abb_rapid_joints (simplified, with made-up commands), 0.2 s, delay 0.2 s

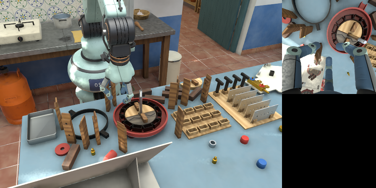R joints 2 25 85 -1 70 -82, 501 -17 208, -13 -1 -99, 16 99 -3, 43, tips 0 -33 146, 24 14 146, -24 14 146. Torso joints 280. Base. Camera 1129 -180 687, -75 29 -59, 36 93 1
MoveAbsJ [1.6,24.8,84.7,-0.6,70.1,-82.3], v10, fine, tool0;
g_MoveTo 42.6;
Set_thumb [0.0,-32.7,146.4];
Set_index [23.7,13.9,146.2];
Set_middle [-24.2,13.7,146.2];
Set_torso [280.0];
Set_base [0.0,0.0,0.0];

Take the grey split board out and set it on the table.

MoveAbsJ [-9.3,28.9,83.2,-1.1,72.2,-79.5], v300, fine, tool0;
g_MoveTo 41.6;
Set_thumb [0.0,-29.2,146.5];
Set_index [24.7,14.8,146.3];
Set_middle [-25.1,14.7,146.2];
Set_base [0.1,0.0,0.0];
